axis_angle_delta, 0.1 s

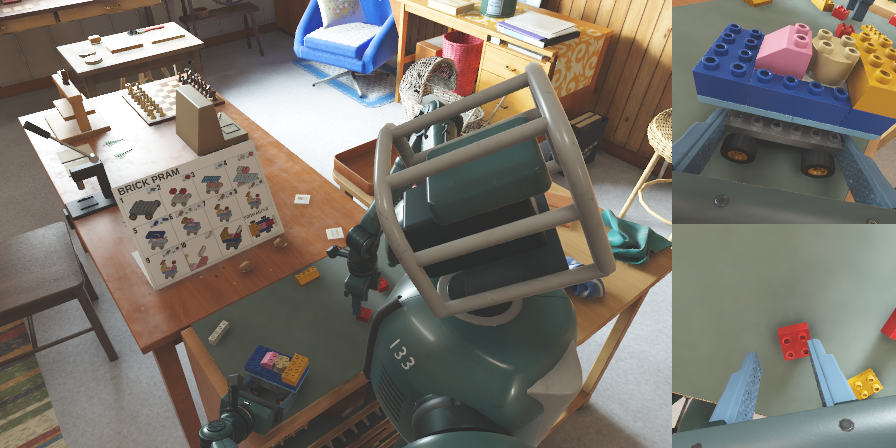R 180 -427 72, 0 1 -100, -31 -95 -1, 43. L 368 -193 39, -31 -84 -44, -94 34 1, 95. Base. Camera 169 450 1055, 6 -77 -64, -100 -7 -1

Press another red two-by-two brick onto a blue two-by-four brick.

right position: -0.9 -1.0 -1.4; rotation: -0.99 -0.06 0.11 0.4
left position: 0.0 0.1 -0.4; rotation: 0.94 -0.22 0.25 0.5; gripper: 8.3
